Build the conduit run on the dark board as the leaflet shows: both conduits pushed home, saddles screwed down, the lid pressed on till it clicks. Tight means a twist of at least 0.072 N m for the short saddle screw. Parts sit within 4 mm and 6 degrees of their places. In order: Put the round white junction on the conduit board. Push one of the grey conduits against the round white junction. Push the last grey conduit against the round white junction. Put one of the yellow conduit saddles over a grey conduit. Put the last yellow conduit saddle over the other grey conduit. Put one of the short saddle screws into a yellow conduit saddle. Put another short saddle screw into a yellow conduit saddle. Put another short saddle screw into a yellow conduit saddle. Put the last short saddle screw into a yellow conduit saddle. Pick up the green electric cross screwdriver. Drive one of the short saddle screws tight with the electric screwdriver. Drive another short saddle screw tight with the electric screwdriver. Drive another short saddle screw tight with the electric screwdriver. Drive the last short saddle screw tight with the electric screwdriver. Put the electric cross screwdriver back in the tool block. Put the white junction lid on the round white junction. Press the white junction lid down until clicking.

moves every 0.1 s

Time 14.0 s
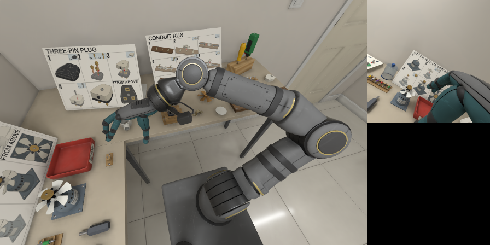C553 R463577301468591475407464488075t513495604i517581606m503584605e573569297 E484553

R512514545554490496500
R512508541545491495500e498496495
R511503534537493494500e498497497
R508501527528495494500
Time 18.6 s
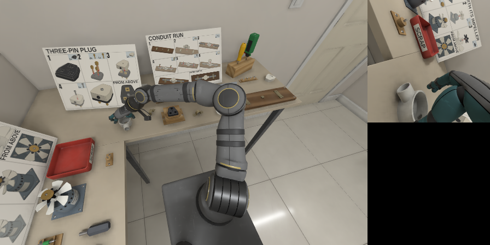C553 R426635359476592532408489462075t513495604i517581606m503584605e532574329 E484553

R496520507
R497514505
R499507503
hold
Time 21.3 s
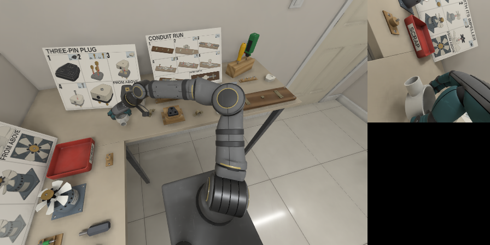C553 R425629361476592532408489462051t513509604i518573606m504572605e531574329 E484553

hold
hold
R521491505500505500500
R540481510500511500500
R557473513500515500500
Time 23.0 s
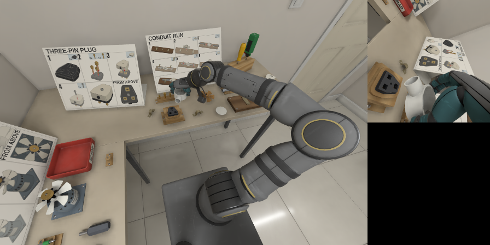C553 R494608377500591540403489523051t513509604i518573606m504572605e566560291 E484553

R568499517500519499500
R568499516500519499500
R568500517500519499500
R568499517500518500500
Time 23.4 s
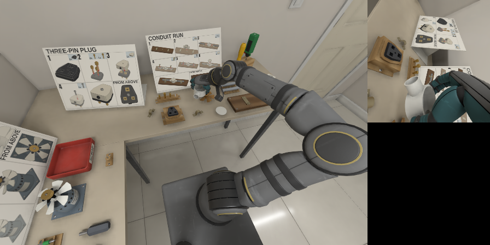C553 R520607383510591539412490546051t513509604i518573606m504572605e568560283 E484553

R568500517500518500500
R568500517500518500500
R568502517500519499500
R567504517500519499500
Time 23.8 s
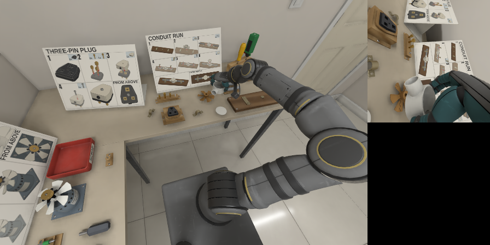C553 R540608388516592537421490561051t513509604i518573606m504572605e570561280 E484553

R567506517500518499500
R567509517500518499500
R567512517500518499500
R566515516500518499500
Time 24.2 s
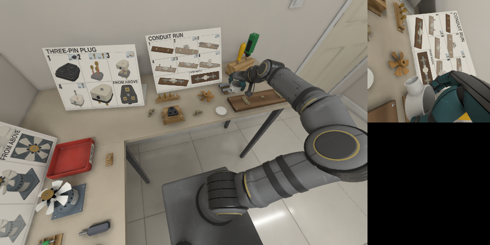C553 R565611394525591532437490577051t513509604i518573606m504572605e571562282 E484553

R565518516501517500500
R564521516501517500500
R563525516501517500500
R562527516500517499500
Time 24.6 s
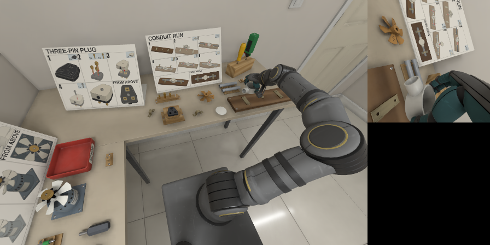C553 R584617398530591528451490587051t513509604i518573606m504572605e573566287 E484553

R561528516500517499500
R561529516500517499500
R558528516500516499500
R541520512500511499500
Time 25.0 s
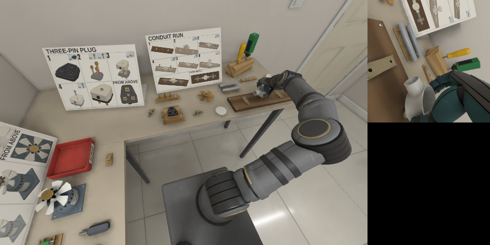C553 R605626403535591521469490594051t513509604i518573606m504572605e577572295 E484553

hold
R506503502
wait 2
R499500501
hold
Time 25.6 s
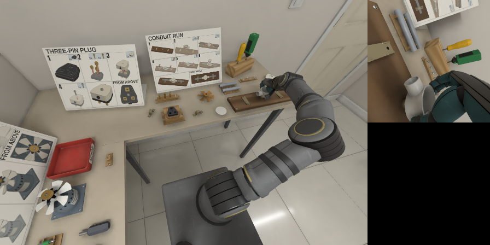C553 R610629404536591519473490596051t513509604i518573606m504572605e577575298 E484553

R498503500500501500500
R497508497
R497510496
R498509497501501500500
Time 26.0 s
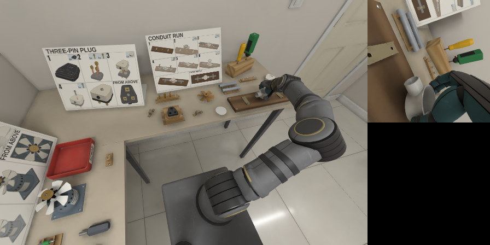C553 R610632404536591519474490596051t513509604i518573606m504572605e577574298 E484553

R498507499
R499504500
hold
R500501500
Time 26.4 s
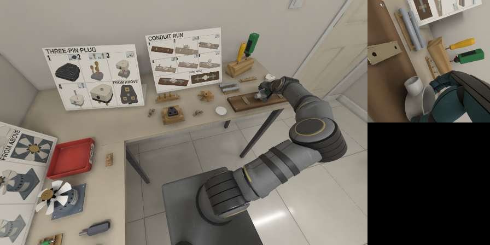C553 R610633403537591520475490596051t513509604i518573606m504572605e577574297 E484553

R500501500
R500501501
R499502501
R499502501
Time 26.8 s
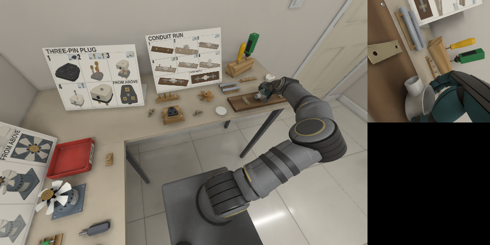C553 R610634403537591519475490596052t513509604i518573606m504572605e577575297 E484553

R499503500
R499503500
R500503500
hold
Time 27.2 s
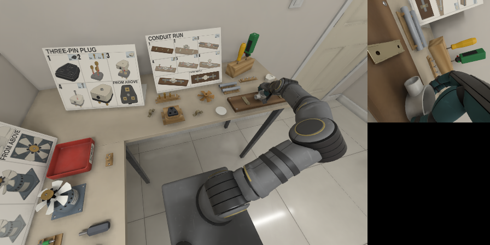C553 R609635403537591520475489596051t513509604i518573606m504572605e578575297 E484553

hold
Rt500511499i499495500m500494499
Rt500504500i500498500m500498500
Rt500499500i500501500m500501500
Rt500499500i500501500m500501500
Rt500498500i500502500m500502500
Rt500498500i500502500m500502500
Rt500493500i500506500m500505500
Rt500491500i500508500m500507500
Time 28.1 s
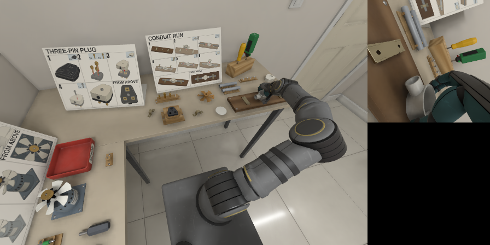C553 R610635403537591519475490596060t513505604i518577606m504576605e578575297 E484553

Ri500506500
Ri500501500
R499498501i500498500
R497493499
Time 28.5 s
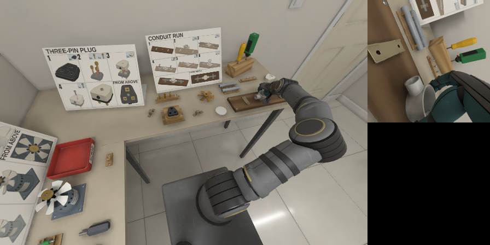C553 R610635403537591519475490596072t513497604i518582606m503582605e578575297 E484553

R494486498
R489474495i500500499
R486466493
R488472494
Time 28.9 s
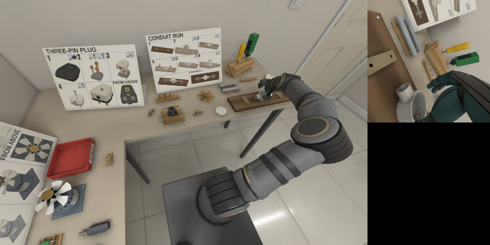C553 R606626402537591520475489596072t513497604i518581605m504582605e575571295 E484553

R492484497499500500500
R497495499
hold
hold
hold
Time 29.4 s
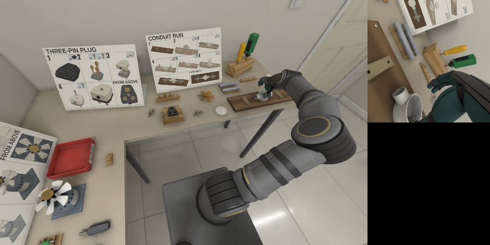C553 R605624401537591519475490596072t513497604i518581605m504582605e574569294 E484553

Rt500499500i499502500m500495499
Rt500497500i498504500m500477493
Rt500494499i496506499m501460476
Rt500494499i496505499m502463463
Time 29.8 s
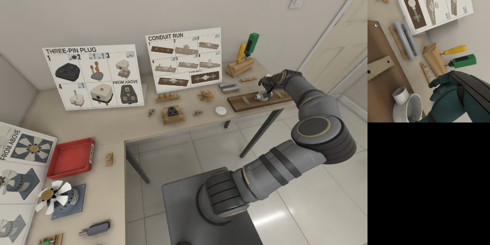C553 R605624401537591519475490596062t513493604i515586605m503549591e574569294 E484553

Rm502479469
Rm501493483
Rm500498494
Rm500499495
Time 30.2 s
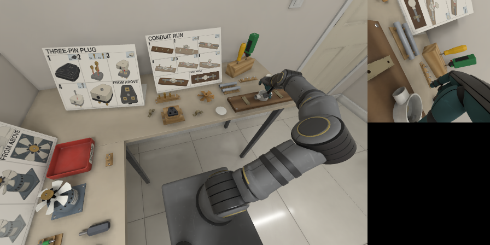C553 R605624401537591519475490596060t512490603i513589604m505536566e574569294 E484553

R500499501t500502501i499493502m500500496
R500495501t500508501i499488501
R500491500t500511501i500485501
Rt500511501i500489500
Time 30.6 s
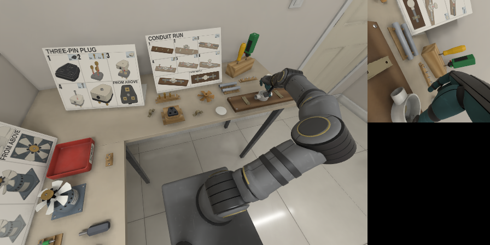C553 R605623401537591519475490596049t512495604i512577606m505537562e574568294 E484553

R500495500t500509501i500490500
Rt500506499i500489500
Rt500503498i500490500
Rt500506499i500495500
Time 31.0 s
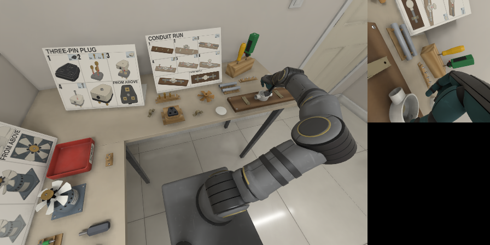C553 R605621401537591519475490596032t513505605i513564606m505537562e574568294 E484553

Rt500509500i500497500
Rt500511500
Rt501504500i501492499
R499500501t500500499i500499500
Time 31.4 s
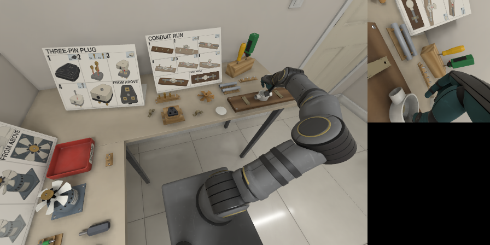C553 R605622401537591519475490596020t513515605i513558605m505536562e574568294 E484553

Rt500503500
hold
R499500500t500503500
hold
hold
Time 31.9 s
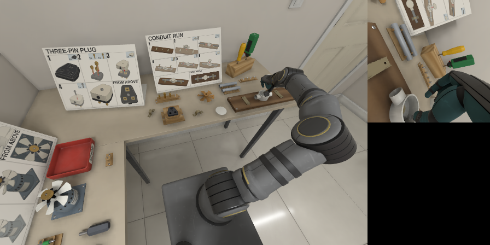C553 R605622401537591519475490596018t513517604i513560606m505536562e574568294 E484553

hold
B501497500
B502487500
B505472500
B507458500
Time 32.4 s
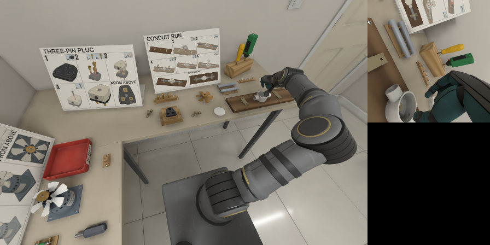C554 R605623396537591519475490596018t513517604i513561606m505536562e577570290 E484553

B509447500
B511441500
B511438501
B511440501
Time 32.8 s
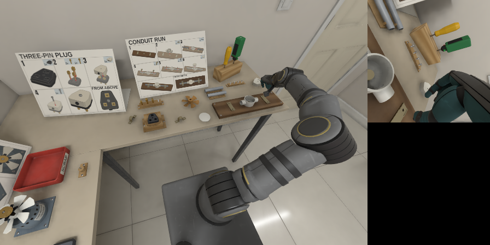C553 R603621398536591519474490596018t513517604i513561606m505536562e575568292 E484553

B510445500
B508455500
B505468500
B503483500
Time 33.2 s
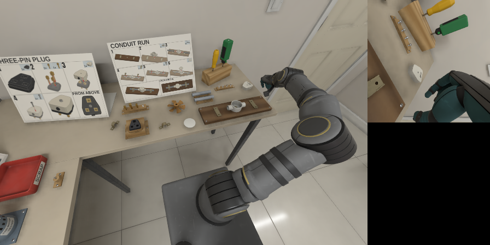C552 R611620398536591519474490596018t513517604i513561606m505536562e579566291 E484553

hold
hold
hold
hold
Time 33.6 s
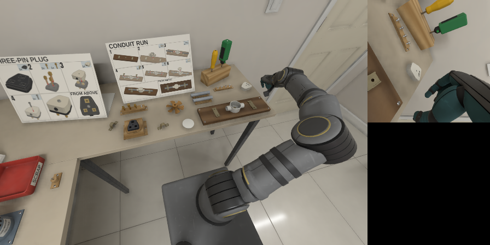C554 R609622391537591519476490597018t513517604i513561606m505536562e576568285 E484553

hold
hold
R479500504498500506500
R459501507495499512500
R442502511493499517500
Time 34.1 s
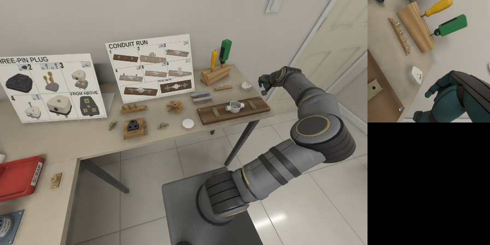C554 R603622392532593517476490597018t513517604i513561606m505536562e575568285 E484553

R438502512493499519500
R437502512493499519500
R437502511493499520500
R437503511492499520500
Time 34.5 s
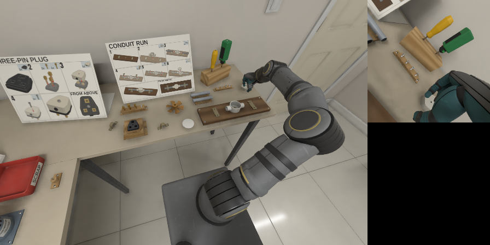C554 R582623396511599510477493597018t513517604i513561606m505536562e573568290 E484553

R437503511492499520500
R437503512492499520500
R437503512493499520500
R438503512493499519500
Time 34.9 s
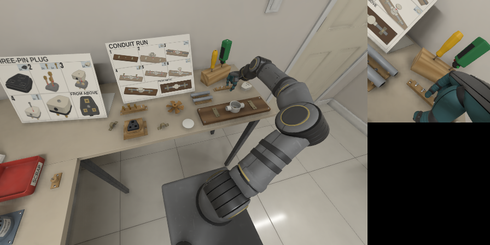C554 R561624400488599501477496597018t513517604i513561606m505536562e571571297 E484553

R439504511493499519500
R442506510493499518500
R446509509494499517500
R452514508495499515500
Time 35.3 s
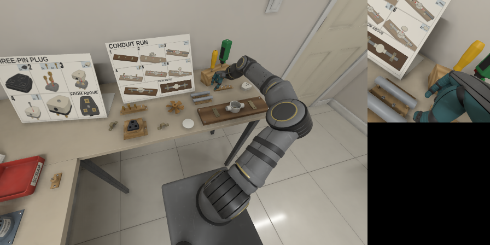C554 R541626403468594493477499597018t513517604i513561606m505536562e569575304 E484553

R459517508496499512500e494513517
R473514505497500508500
hold
hold
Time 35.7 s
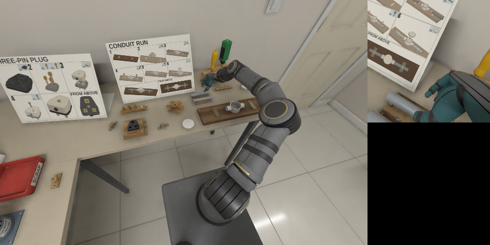C554 R530631405458590490476500597018t513517604i513561606m505536562e568579308 E484553

R499500500
hold
hold
R497507499500499500500
R495514498
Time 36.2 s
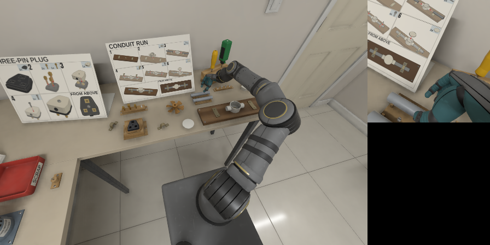C554 R529631405458590490477500597018t513517604i513561606m505536562e568579308 E484553

R493519498
R493518498
R493517498
R494515498501500500500
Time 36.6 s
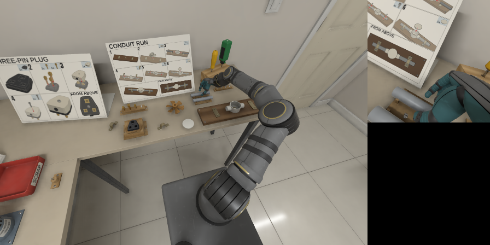C554 R527637404457590489476500597018t513517604i513561606m505536562e569580309 E484553

R496511499
hold
hold
R499500500
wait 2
